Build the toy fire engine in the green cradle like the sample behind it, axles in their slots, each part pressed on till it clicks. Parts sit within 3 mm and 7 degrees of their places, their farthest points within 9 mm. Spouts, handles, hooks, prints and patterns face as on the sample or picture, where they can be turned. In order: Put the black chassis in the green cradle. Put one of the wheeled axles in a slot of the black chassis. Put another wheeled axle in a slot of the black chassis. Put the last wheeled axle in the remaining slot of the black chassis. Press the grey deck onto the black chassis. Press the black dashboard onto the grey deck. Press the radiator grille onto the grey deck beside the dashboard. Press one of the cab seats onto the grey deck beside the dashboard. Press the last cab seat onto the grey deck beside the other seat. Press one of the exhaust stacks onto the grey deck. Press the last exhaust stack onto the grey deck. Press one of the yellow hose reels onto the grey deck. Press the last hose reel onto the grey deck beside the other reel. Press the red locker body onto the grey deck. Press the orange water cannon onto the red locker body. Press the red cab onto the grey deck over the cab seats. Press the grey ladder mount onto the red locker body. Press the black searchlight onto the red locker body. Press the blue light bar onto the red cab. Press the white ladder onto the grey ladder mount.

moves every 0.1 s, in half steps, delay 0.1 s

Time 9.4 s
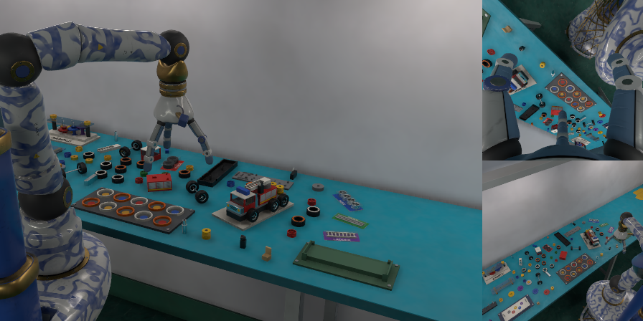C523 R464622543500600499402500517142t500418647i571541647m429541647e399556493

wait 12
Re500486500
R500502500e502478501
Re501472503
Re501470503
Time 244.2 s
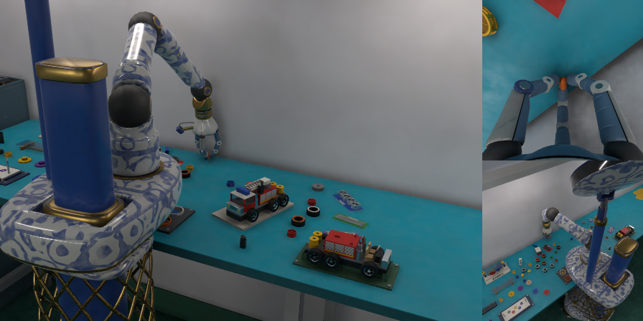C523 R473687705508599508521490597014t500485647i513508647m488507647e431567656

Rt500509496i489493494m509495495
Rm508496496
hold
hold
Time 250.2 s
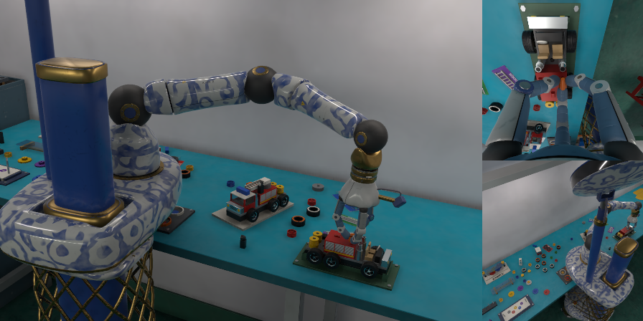C523 R570667531494600498418494443010t500486646i512507646m489506646e515589586

R498510499
hold
hold
R500500500t501508496i492492495
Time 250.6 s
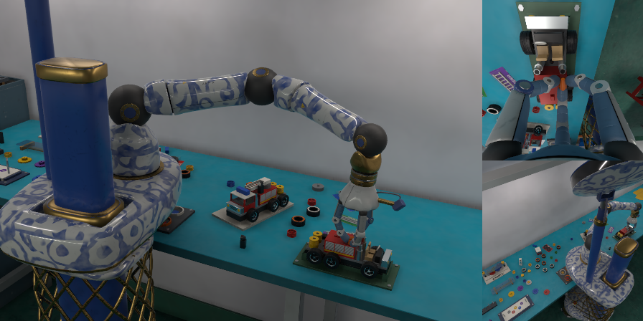C523 R570668531494600498418494443010t500487646i512507646m489506646e515590586

R500498500t500503499i497497499m502499500
Rt500499500i501500500m499500500
R500498500t500499500i501501500m499501500
Rt500498499i501501499m498501499
Rt500498500i502501500m498501500
Rt500494500i505502500m494503500
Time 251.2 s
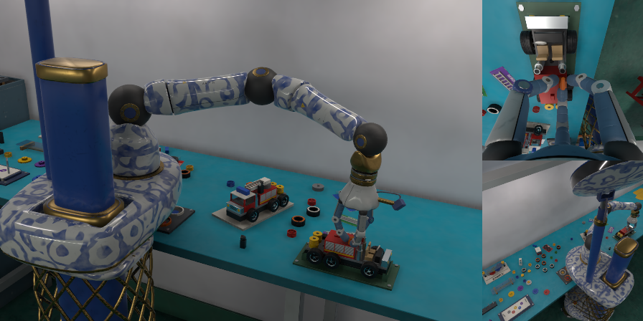C523 R570668531494600498418494443014t500484646i513509646m487507646e515590586

Rt500493501i506503501m494504501
Rm494504501
hold
hold
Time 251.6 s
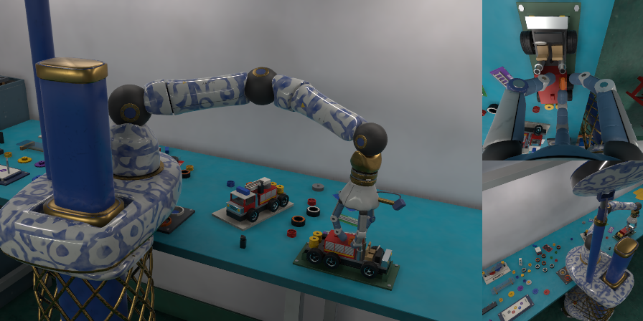C523 R570668531494600498418494443027t500478647i518511646m482510646e515590586

Ri501500500
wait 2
R500488500
R500476500
R500472500
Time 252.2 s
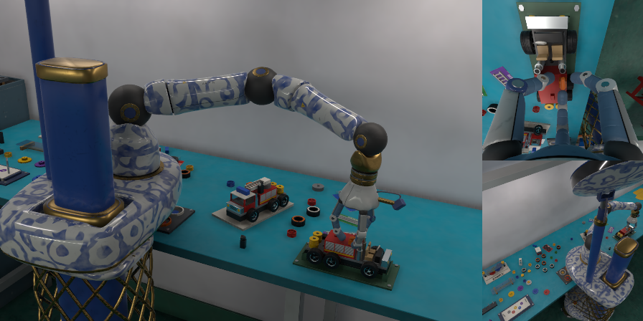C523 R570667531494600498418493443030t500477647i520511647m480511647e515590586

R500472500t500503500i497499500m502499500
R500480500501500498500t500505500i496497500m504498500
Rt500505500i496497500
R501498498500500496500t500505500i495497500m504498500
